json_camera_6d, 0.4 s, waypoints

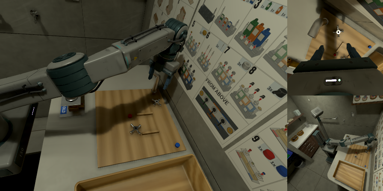R 65 -63 638, -19 70 69, 75 55 -36, 76. Base. Camera 1432, 19 -69 -70
{"arm": {"position": [0.065, -0.063, 0.638], "rotation": [0.636, -0.445, 0.630, 0.748, 0.555, -0.363], "gripper": 0.076}, "base": [0.000, 0.000, 0.000]}

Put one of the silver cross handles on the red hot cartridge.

{"arm": {"position": [0.072, 0.010, 0.717], "rotation": [0.610, -0.460, 0.645, 0.768, 0.544, -0.338], "gripper": 0.076}, "base": [0.000, 0.000, 0.000]}
